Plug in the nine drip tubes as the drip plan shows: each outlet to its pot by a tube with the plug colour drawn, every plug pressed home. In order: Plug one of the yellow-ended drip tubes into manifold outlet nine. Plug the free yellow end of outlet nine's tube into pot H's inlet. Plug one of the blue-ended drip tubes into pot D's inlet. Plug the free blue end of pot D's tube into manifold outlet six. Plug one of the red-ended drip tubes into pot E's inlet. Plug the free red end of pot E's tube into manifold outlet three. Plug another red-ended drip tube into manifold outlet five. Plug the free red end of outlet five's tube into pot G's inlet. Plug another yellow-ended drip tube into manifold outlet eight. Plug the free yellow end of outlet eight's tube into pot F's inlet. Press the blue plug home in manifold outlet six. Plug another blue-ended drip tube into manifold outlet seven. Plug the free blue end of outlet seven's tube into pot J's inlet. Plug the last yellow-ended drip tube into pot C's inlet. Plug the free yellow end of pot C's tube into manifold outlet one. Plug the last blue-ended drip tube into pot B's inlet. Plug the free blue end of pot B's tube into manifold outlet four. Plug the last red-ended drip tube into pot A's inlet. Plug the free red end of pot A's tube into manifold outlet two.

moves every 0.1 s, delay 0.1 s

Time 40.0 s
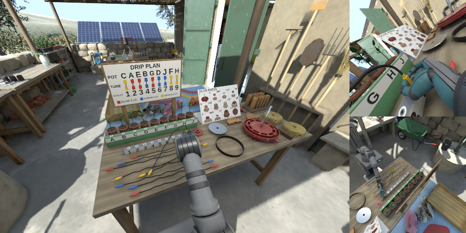C535 R520656424453511587588506547001t516529590i516548591m505538553e511590325 E480534

R500511500
R500512499
R500511499
hold
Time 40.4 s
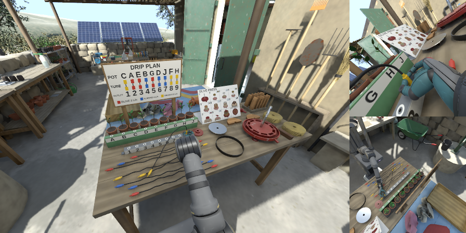C535 R520658425453511587588506547001t517529590i516548591m505538553e511591326 E480534

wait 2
R500508500t500511494i502489494
R500506500t500503499i501496499
R500505500t500499500i501500500
R500504499t500499500i500501500
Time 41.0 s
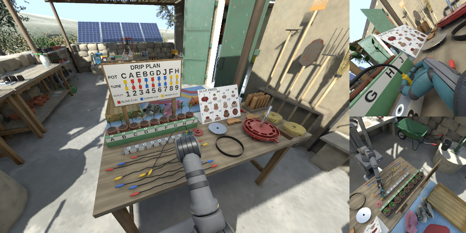C535 R520658425453511587588505547002t517528590i515548591m505538553e511592326 E480534

R501503496t500499500i500502500
R503501492t500498500i500502500
R504495482498499499500t499495500i499507499m500500502
R505487471496496498500t498495500i499507499m500498504e500472484
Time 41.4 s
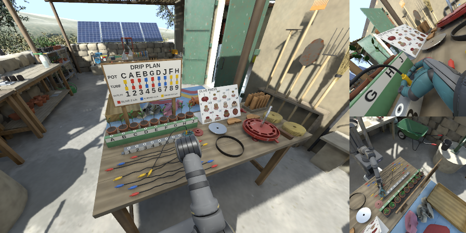C535 R520658424452512587588506547005t517526590i516551592m505538553e511591325 E480534

R500474461493492495500t497497500i498505500m500499508
R492465456491487491500m500499507
R482465453490481487500
R474471453489476484500m500500502
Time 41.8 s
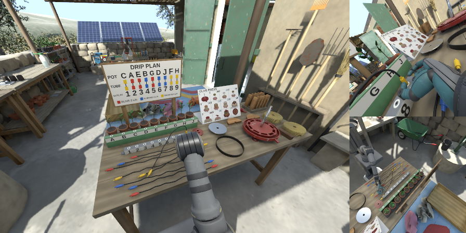C535 R520652413447519583585504553012t515522590i514557591m505536560e512580318 E480534

R467478454490471482500
R462483456491468480500
R461487458494467478500m500500501
R461488460496466477500
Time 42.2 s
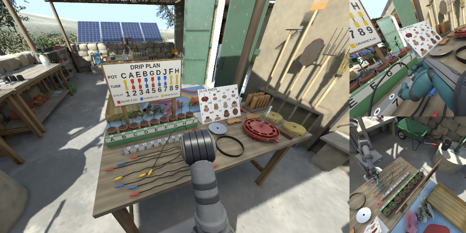C535 R510645399433538563568497573012t515522590i514557592m505536562e515566305 E480534

R462490462498466477500
R463492463499467477500
R465496466500468477500
R466500468500469477500
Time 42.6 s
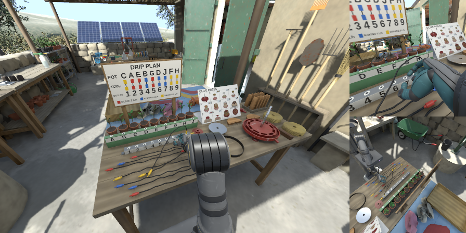C535 R498642386427557537537487592012t514522590i514557592m505536562e519560296 E480534

R468505471501469477500
R470508473502470476500
R472510475503470476500
R473511475503470477500
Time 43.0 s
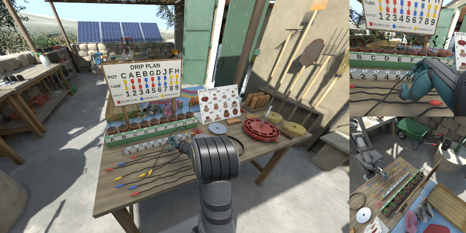C535 R488643375435574515501481598012t514522590i514557592m505536562e520558290 E480534

R473511476504470477500
R474511476505470478500
R474511476506470478500
R474511476506470479500
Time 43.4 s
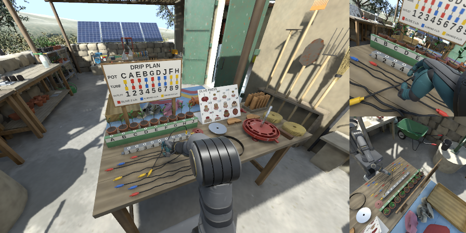C535 R480647367453588500465482592012t515522590i514557592m505536562e519557289 E480534

R474513477507469479500
R474517477507469479500
R475521477507469479500
R477523479507471480500
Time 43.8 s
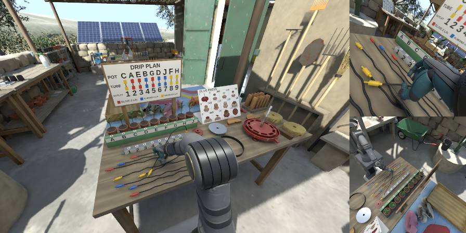C535 R473652359476597495434487574012t515522590i514557592m505536562e517558288 E480534

R482521482506476483500
R486517487505482488500
R492511492503489492500
hold
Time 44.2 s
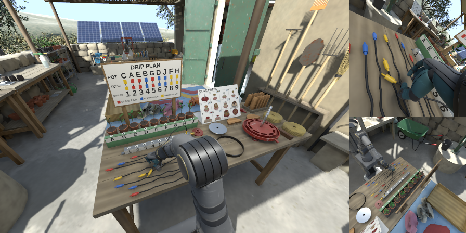C535 R467659353496600498415498552012t515522590i514557592m505536562e513559290 E480534

hold
hold
hold
R499506497501500500500
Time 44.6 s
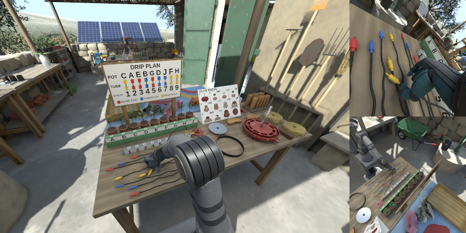C535 R466660352500600499412500548012t515522590i514557592m505536562e512559290 E480534

R497512493501499500500
R496519492
R497522494501499500500
R498521497
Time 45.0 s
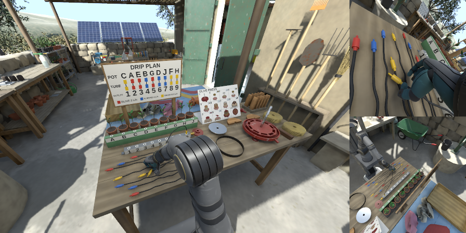C535 R465663351500600500412500547012t515522590i514557592m505536562e511560291 E480534

R500517499
R501511500
hold
hold
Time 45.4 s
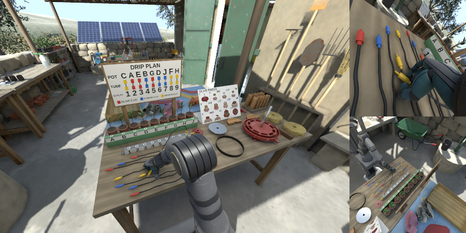C535 R465669350500600501412500547012t515522590i514557592m505536562e510562295 E480534

hold
hold
Rt500503500i500497500
R500500500t500505500i501495500
hold
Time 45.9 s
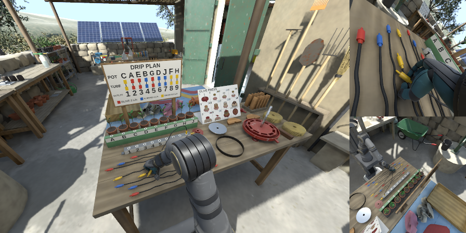C535 R465669350500600501412499547010t514523590i514556592m505536562e509562295 E480534

Ri501495500
Ri500495500
Rt500501500i500495500
Ri500497500
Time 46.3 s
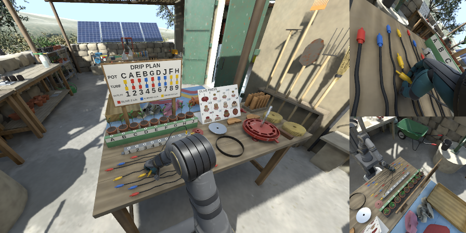C535 R465669350500600501412499547004t515527591i515550592m505536562e509562295 E480534

Rt500504498i501495497m500500499
Rt501510494i502490493m500500497
Rt502515491i503486490
R500499501t502514492m500500497
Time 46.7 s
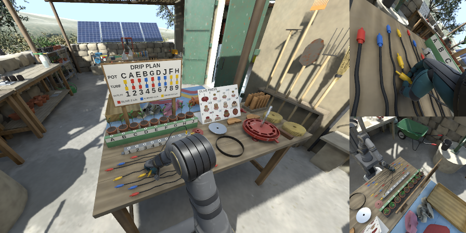C535 R465669350500600501412499547001t514528589i515548591m505536561e509562295 E480534

R500494500501500501500t502515493i503485492m500500497
R501488500503499502500
R503476502507499504500m500500497
R507467505511499505500i503485491
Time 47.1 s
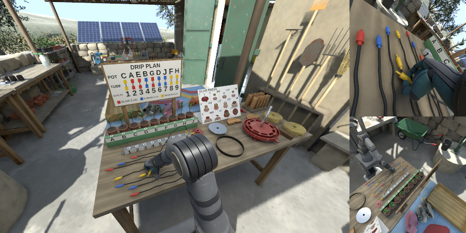C535 R465667350499600502411498546000t514529589i516548591m505536557e510561294 E480534

R515460515515501506500
R525459525517503506500i503485490m500500498
R536460537520506505500
R543461545522507503500
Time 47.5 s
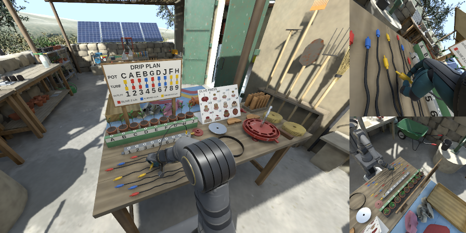C535 R469656355493598518413485546000t514529589i516548592m505536555e516557287 E480534

R547462550524509501500m500501498
R548463552525509499500
R549465553525509497500
R549468554525510494500
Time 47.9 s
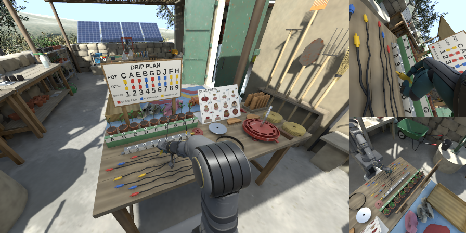C535 R483644371494590542417472548001t514529589i516548592m505537553e520556284 E480534

R551474556524510490500
R551481557523510486500
R552488558522509482500e487510527
R552492560521509479500
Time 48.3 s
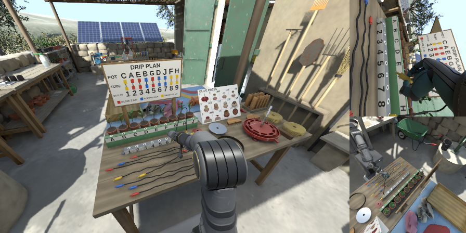C535 R499635389508577564419468549001t514529589i516548592m505537553e521557287 E480534

R551495560521508476500
R548496561520508474500
R539498559519505474500
R528500558517503476500
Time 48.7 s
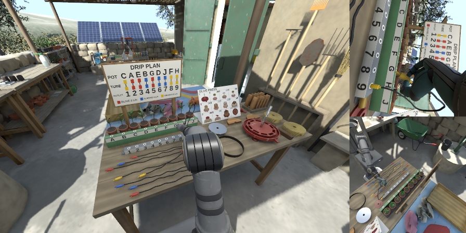C535 R515633408530557577416477550001t514529589i516548592m505537553e516562298 E480534

R515503556515500479500
R504506556513497482500
R497508555512495484500
R493509554512494485500
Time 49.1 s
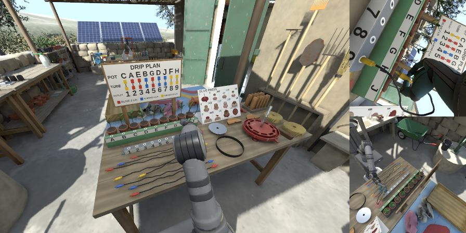C535 R521633426541536584412489547001t514529589i516548592m505537553e510572310 E480534

R492509552512494486500
R492509549511494487500
R493507540509495490500
R494506529507496493500
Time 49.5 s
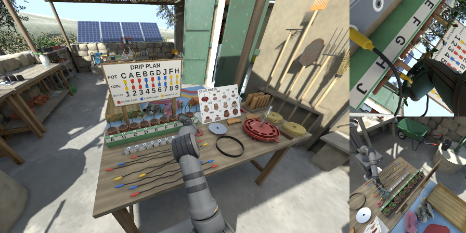C535 R519635442540519590409498541001t514529589i516548592m505537553e509586321 E480534

R496504517
hold
R499501503501499499500
hold
